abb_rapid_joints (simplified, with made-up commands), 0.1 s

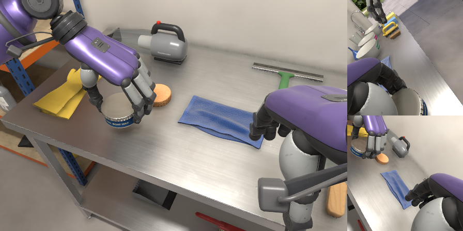R joints 81 39 -49 127 68 -101 50, 635 -174 205, 0 0 -100, 91 42 0, 168, tips 26 -19 216, 37 182 218, 7 183 220, -22 184 213, -49 181 180. L joints 77 43 -58 90 101 -82 -42, 774 264 75, 0 1 -100, -9 100 1, 94, tips 26 -21 217, 37 -140 219, 7 -141 219, -22 -133 213, -48 -136 191. Torso joints 394. Camera 350 -120 620, 62 30 -73, 40 -92 -4
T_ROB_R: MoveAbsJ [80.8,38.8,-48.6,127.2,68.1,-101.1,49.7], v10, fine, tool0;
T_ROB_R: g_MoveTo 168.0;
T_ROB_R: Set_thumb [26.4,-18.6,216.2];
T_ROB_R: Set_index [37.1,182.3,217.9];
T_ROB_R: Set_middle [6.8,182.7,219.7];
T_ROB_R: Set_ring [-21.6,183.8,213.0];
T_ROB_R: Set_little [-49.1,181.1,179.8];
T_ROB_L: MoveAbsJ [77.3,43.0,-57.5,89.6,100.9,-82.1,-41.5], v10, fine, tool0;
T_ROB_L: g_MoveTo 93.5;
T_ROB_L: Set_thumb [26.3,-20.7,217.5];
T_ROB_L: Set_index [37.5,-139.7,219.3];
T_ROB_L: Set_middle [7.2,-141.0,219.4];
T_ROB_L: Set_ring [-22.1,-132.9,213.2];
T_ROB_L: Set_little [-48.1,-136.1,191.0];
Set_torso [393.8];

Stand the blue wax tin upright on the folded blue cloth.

T_ROB_R: Set_thumb [26.0,-18.1,215.7];
T_ROB_R: Set_index [37.3,182.3,218.1];
T_ROB_R: Set_middle [6.7,183.0,219.7];
T_ROB_R: Set_ring [-21.5,184.1,212.9];
T_ROB_R: Set_little [-49.0,181.1,179.4];
T_ROB_L: MoveAbsJ [78.3,42.7,-57.1,89.3,101.2,-83.1,-40.9], v150, fine, tool0;
T_ROB_L: g_MoveTo 78.7;
T_ROB_L: Set_thumb [26.8,-42.1,215.7];
T_ROB_L: Set_index [36.0,-125.2,217.5];
T_ROB_L: Set_middle [7.6,-130.3,217.4];
T_ROB_L: Set_ring [-22.1,-132.6,213.1];
